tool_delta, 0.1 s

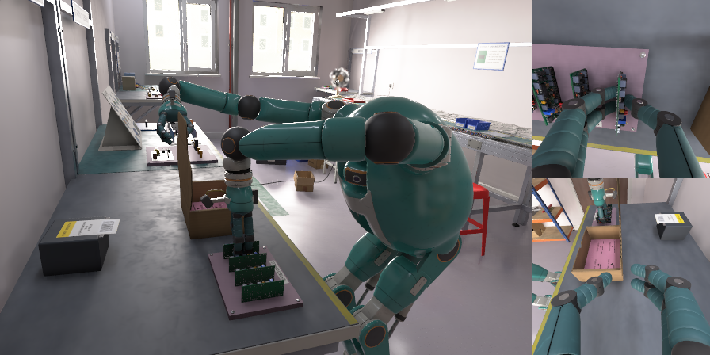R -269 246 1127, 26 57 -78, -95 -1 -32, 26, tips 0 -22 145, 12 21 146, -12 21 146. L -44 408 740, 4 100 -9, -31 10 95, 5, tips 0 11 145, 12 -11 147, -12 -11 147. Base. Camera 440, 1 31 95, 100 -4 0

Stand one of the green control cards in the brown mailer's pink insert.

R500500500500500500501t500500500i500500500m500500500 L500498483500500500495t500488494i500511496m500511496 B500500500
